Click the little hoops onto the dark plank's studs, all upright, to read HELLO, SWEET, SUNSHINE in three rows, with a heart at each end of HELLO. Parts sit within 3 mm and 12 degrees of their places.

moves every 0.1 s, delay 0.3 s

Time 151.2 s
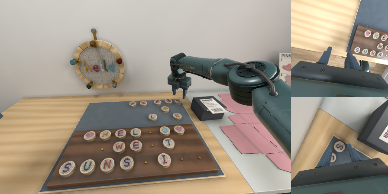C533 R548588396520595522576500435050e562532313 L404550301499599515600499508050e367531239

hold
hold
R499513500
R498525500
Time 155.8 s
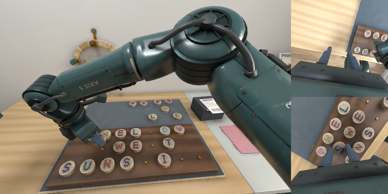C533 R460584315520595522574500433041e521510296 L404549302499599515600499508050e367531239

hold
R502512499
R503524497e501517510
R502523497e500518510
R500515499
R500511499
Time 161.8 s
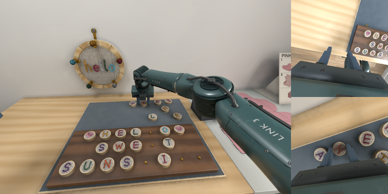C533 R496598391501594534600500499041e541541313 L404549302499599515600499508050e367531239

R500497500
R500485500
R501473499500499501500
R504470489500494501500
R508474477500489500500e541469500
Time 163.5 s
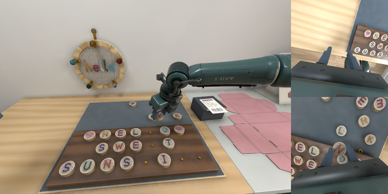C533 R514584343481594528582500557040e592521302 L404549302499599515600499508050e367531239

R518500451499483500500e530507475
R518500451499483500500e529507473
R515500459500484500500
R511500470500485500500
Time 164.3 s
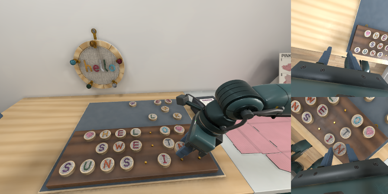C533 R528584306469594516546500589040e617526282 L404549302499599515600499508050e367531239

hold
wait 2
R502512501
R504523501
R504523500
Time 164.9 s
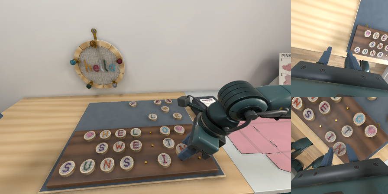C533 R528584305469594515545500589040e618526281 L404549302499599515600499508050e367531239

R502516499
R500511499
R500509500
R500510500
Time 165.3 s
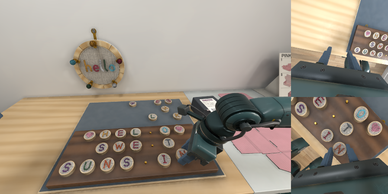C533 R529592306469594515545500589040e619530281 L404549301499599515600499508050e367531239

R500510499e498500502
R500511499
R500509500
R500504500
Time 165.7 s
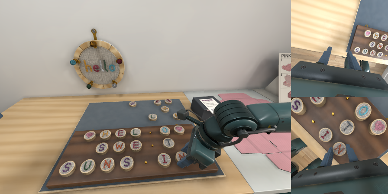C533 R529595306469594516545500589040e619532282 L404549302499599515600499508050e367531239

R500499500
R500497500
hold
hold
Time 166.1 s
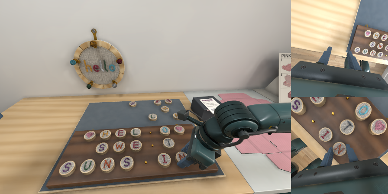C533 R529595306469594516545500589040e619531282 L404550302499599515600499508050e367531239

hold
R500498500500500500510
hold
hold
R500500500
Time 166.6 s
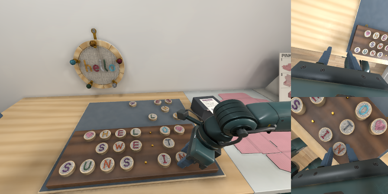C533 R529595305470594515545500589040e618531282 L404549301499599515600499508050e367531239

R500498500
R500486500
R500474503500501500500
R498477513500505500500
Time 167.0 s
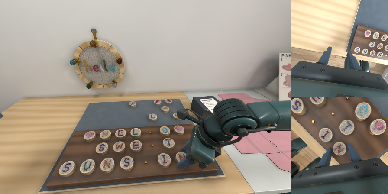C533 R529594305470594515545500589050e618530282 L404549302499599515600499508050e367531239

R496487526500510500500
R494495538500513500500e485491516
R493500546500515500500e482491519
R493501549500516500500e479494521
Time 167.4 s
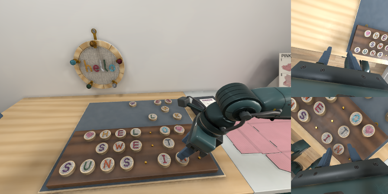C533 R529585309470594517550500587050e618528282 L404549302499599515600499508050e367531239

R493501550501516499500e477497522
R493501550501515499500e476497521
R493501550501515500500e475498520
R494501549500515500500e474498519
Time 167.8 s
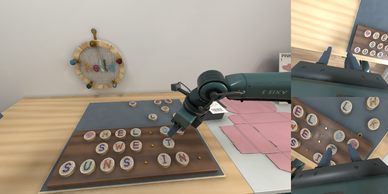C533 R525585330475594523568501573050e610524290 L404550301499599515600499508050e367531239

R494501550500516500500
R493501549501516500500
R493501550501516500500
R494501550501515500500
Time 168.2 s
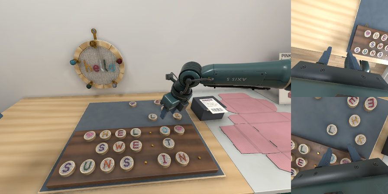C533 R522585352481594528583500555050e599523299 L404549301499599515600500508050e367531239

R494502549500515500500
R493504548500516499500
R493506548501516499500
R495508539501514500500
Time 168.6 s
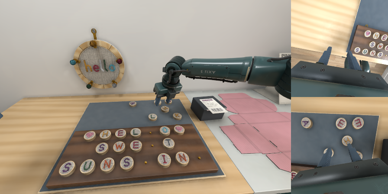C533 R519585374488594532594501534050e585525307 L404549301499599515600500508050e367531239

R497508527501512500500
R499505515501507500500
hold
hold
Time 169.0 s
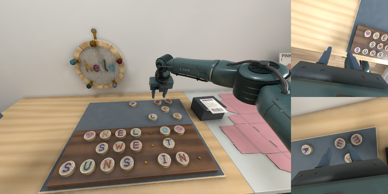C533 R516587392495594533599500512050e565531313 L404549301499599515600500508050e367531239

R500500500
hold
hold
hold
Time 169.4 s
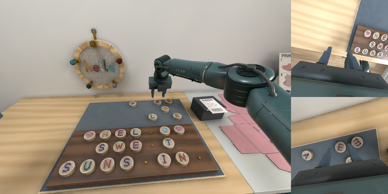C533 R516588394497594534600500508050e560533314 L404549302499599515600499508050e367531239

R500513499
R500525499
R500526499
R500519499
R500511499
R500504500
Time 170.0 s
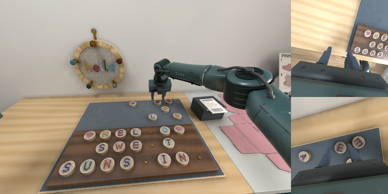C533 R516593394497594534600500508050e561536314 L404549302499599515600499508050e367531239

hold
R500499500500500500480
hold
hold
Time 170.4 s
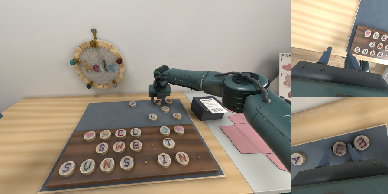C533 R516599394497594534600500509050e561538314 L404549301499599515600499508050e367531239

hold
hold
hold
R500498500
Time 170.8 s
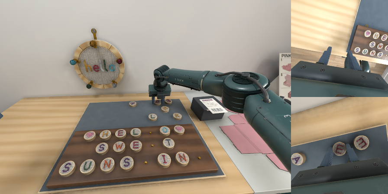C533 R516599394497594534600500509041e561538314 L404549302499599515600499508050e367531239

R500486501
R500473499
R498469488500498500500e510476496
R496474476500495500500
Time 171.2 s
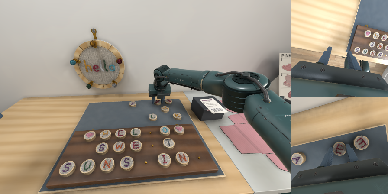C533 R516598394497594534600500509041e561538314 L404549301499599515600499508050e367531239

R494481464500493500500
R493489455500492500500
R492495452499492500500
R492498452499492500500
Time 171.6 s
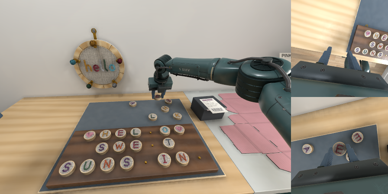C533 R515585387495594534599500513041e566529313 L404549302499599515600499508050e367531239

R492499452499492500500
R492500453499492500500
R492500453500492500500e513489491
R492500452500492500500
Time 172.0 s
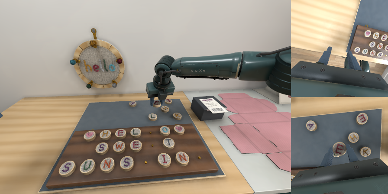C533 R512583366491594533597500525041e578522308 L404549302499599515600499508050e367531239

R491499452499492500500
R491499452499493501500
R492500452499493501500
R492499454500492500500e502492496
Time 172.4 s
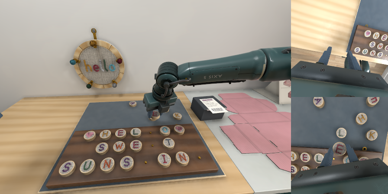C533 R509584344488594532593499537041e585517304 L404549302499599515600499508050e367531239

R494500463500492500500e499490496
R495500473499494500500e499494498
R497500486499497500500
hold
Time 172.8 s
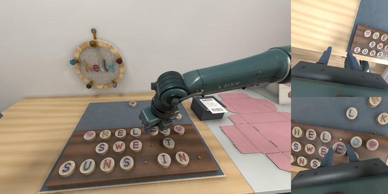C533 R505584324484594531588500547041e587515302 L404549302499599515600499508050e367531239

R500500500
hold
hold
hold
hold
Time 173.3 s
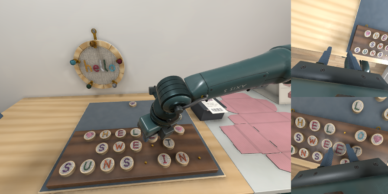C533 R505584319483594529586500551041e587513301 L404550302499599515600499508050e367531239

R502513499500498500500
R504524499
R503522499
R501515499500499500500
R500511499
R500510500
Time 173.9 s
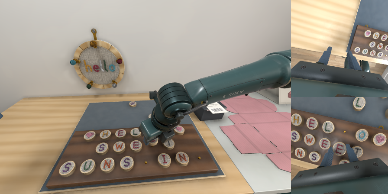C533 R505589319482594529585500552041e587516302 L404550301499599515600499508050e367531239

R500510500
R500510500
R501511500
R500510500
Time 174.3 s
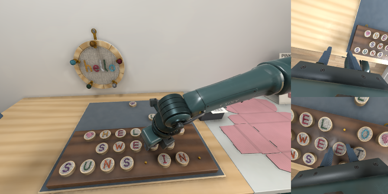C533 R506595318482594529585500553041e586519304 L404550302499599515600499508050e367531239

R500504500
R500499500
R500498500
hold
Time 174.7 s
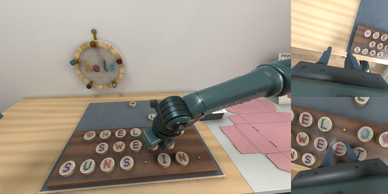C533 R506595319481594530585500553041e587519304 L404550302499599515600499508050e367531239

hold
hold
R500498500501500500510
R500498500501500500509
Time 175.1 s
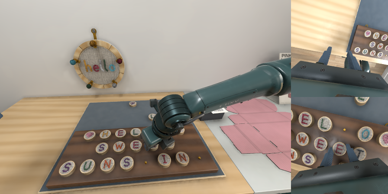C533 R506595318482594528585500553041e587519304 L404549301499599515600499508050e367531239

hold
hold
R500498500
R500486500e502490495
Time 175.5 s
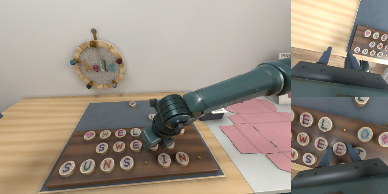C533 R506594318482594529585500553050e587519304 L404549302499599515600499508050e367531239

R501474503499501500500
R505477512498503499500
R508487523496505498500
R512495534495507497500
R514500540495507497500
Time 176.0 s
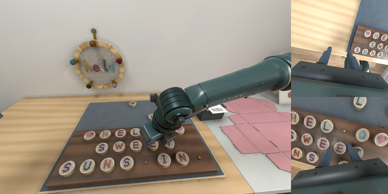C533 R506588319482594529585500553050e588515302 L404549302499599515600499508050e367531239

R515502543495507497500
R516502544495508497500
R515502544494508497500e490506507
R515501544494508497500e486506508
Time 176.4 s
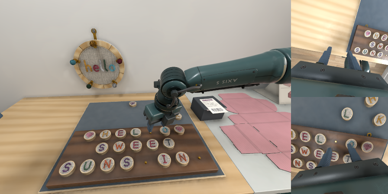C533 R510585332488596524589500545050e589517302 L404549302499599515600499508050e367531239

R515501544495508498500e483508510
R514501543495508498500
R515504544495508498500
R514507542495507498500
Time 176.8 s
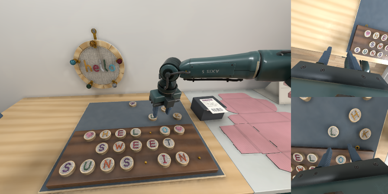C533 R517585352494599516594500534050e584520306 L404549302499599515600499508050e367531239

R511509534495507498500
R508508524496506499500
R504504513
R501501504500502500500
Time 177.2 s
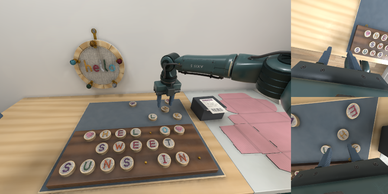C533 R523587371498600508597500523050e574526311 L404549302499599515600500508050e367531239

hold
hold
hold
hold
